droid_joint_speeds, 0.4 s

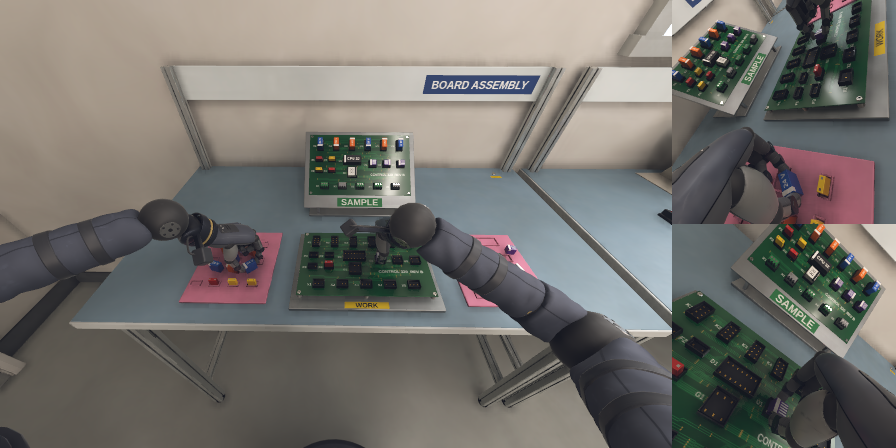R joints 56 24 -60 108 31 -93 57, 547 -45 48, 0 0 -100, 99 12 0, 6, tips 15 31 124, 16 60 125, 7 45 62, -10 43 56, -22 42 51. L joints 67 75 -76 116 80 -48 1, 487 272 35, 0 0 -100, -76 64 0, 13, tips 16 -27 124, 16 -66 125, 7 -44 69, -10 -40 62, -21 -40 56. Torso joints 662. Base. Camera 133 11 516, 73 10 -67, 13 -99 0

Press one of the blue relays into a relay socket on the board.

[0.05, -0.01, 0.05, 0.02, 0.06, -0.07, -0.02, 0.87, 0.000, -0.014, 0.002, -0.002, 0.017, 0.002, 0.000, 0.000, 0.000, 0.000, 0.000, 0.000, 0.000, 0.000, 0.000, 0.20, -0.13, 0.14, 0.08, -0.14, -0.35, 0.50, 1.00, 0.000, 0.000, 0.000, 0.000, 0.000, 0.000, 0.000, 0.000, -0.008, 0.000, -0.001, -0.010, -0.002, -0.001, -0.006, 0.000, 0.000, 0.000, 0.000]
